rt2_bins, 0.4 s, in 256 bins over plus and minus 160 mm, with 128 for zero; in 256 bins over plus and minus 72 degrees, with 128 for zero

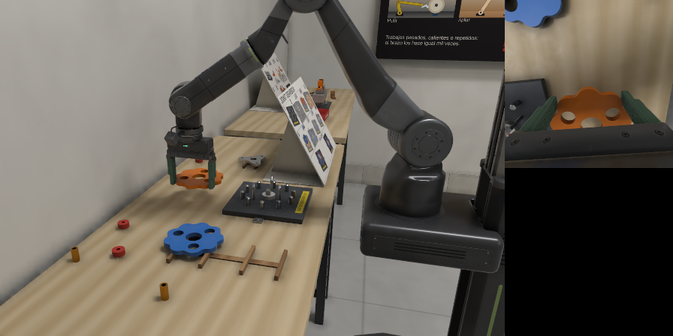R 613 84 74, 0 0 -100, 100 0 0, 99. Base. Camera 184 1013 494, 26 -90 -35, -96 -27 0

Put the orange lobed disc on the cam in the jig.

0 74 118 153 128 128 128 57 128 128 128
